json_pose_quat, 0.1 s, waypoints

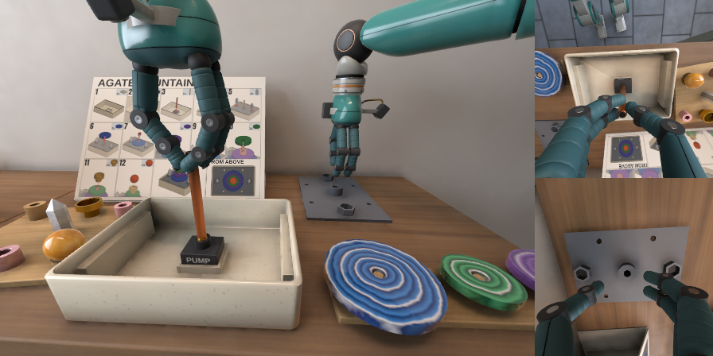R 612 -238 75, 1 0 -100, -98 21 -1, 54, tips 0 -36 145, 12 35 146, -12 35 146. L 424 40 154, 1 0 -100, 29 96 0, 2, tips 0 11 146, 12 -6 146, -12 -12 147. Base. Head -9 21. Camera 195 -14 210, 93 -14 -35, -15 -99 0
{"right": {"position": [0.612, -0.238, 0.075], "rotation": [0.005, -0.630, 0.777, -0.004], "gripper": 0.054, "thumb": [0.000, -0.036, 0.145], "index": [0.012, 0.035, 0.146], "middle": [-0.012, 0.035, 0.146]}, "left": {"position": [0.424, 0.040, 0.154], "rotation": [0.003, 0.144, 0.990, 0.001], "gripper": 0.002, "thumb": [0.000, 0.011, 0.146], "index": [0.012, -0.006, 0.146], "middle": [-0.012, -0.012, 0.147]}, "base": [0.000, 0.000, 0.000], "head": [-0.149, 0.358]}

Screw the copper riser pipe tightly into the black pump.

{"left": {"position": [0.424, 0.041, 0.154], "gripper": 0.000, "thumb": [0.000, 0.001, 0.141], "index": [0.012, -0.002, 0.144], "middle": [-0.012, -0.002, 0.143]}, "base": [-0.001, 0.000, 0.000], "head": [-0.154, 0.348]}
